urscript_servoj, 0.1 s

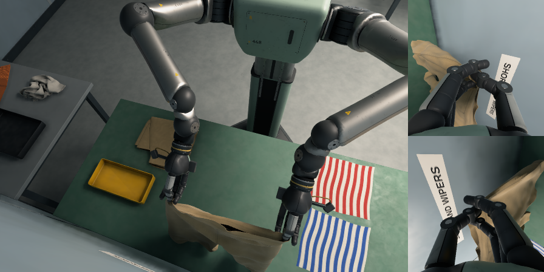R joints 118 28 -124 95 -44 -28 -27, 771 -151 478, 82 0 -57, -57 -1 -82, 0, tips 0 1 142, 23 -12 140, 0 15 151, -23 -12 139. L joints 118 35 -123 98 -43 -28 -32, 766 202 476, 82 1 -58, 58 0 82, 0, tips 0 -2 140, 23 14 139, 0 -15 150, -23 -3 143. Torso joints 914. Base. Camera 911 98 1280, -41 -25 -88, -35 93 -10
servoj([2.0656, 0.4819, -2.1665, 1.6653, -0.7686, -0.4856, -0.4727]) # right
rq_move(255) # right
set_thumb([0.000, 0.001, 0.142]) # right
set_index([0.023, -0.012, 0.140]) # right
set_middle([0.000, 0.015, 0.151]) # right
set_ring([-0.023, -0.012, 0.139]) # right
servoj([2.0586, 0.6172, -2.1530, 1.7089, -0.7511, -0.4914, -0.5671]) # left
rq_move(255) # left
set_thumb([0.000, -0.002, 0.140]) # left
set_index([0.023, 0.014, 0.139]) # left
set_middle([0.000, -0.015, 0.150]) # left
set_ring([-0.023, -0.003, 0.143]) # left
set_torso([0.914])
set_base([0.000, 0.000, 0.0000])

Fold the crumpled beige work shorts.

servoj([2.0833, 0.5055, -2.1854, 1.7841, -0.8085, -0.5261, -0.3968]) # right
set_thumb([0.000, 0.020, 0.128]) # right
set_index([0.023, -0.013, 0.139]) # right
set_middle([0.000, -0.015, 0.138]) # right
servoj([2.0755, 0.6532, -2.1806, 1.8339, -0.7740, -0.5482, -0.5013]) # left
set_thumb([0.000, -0.016, 0.130]) # left
set_index([0.023, 0.013, 0.139]) # left
set_middle([0.000, 0.012, 0.138]) # left
set_ring([-0.023, 0.000, 0.141]) # left
set_base([0.000, 0.000, 0.0002])
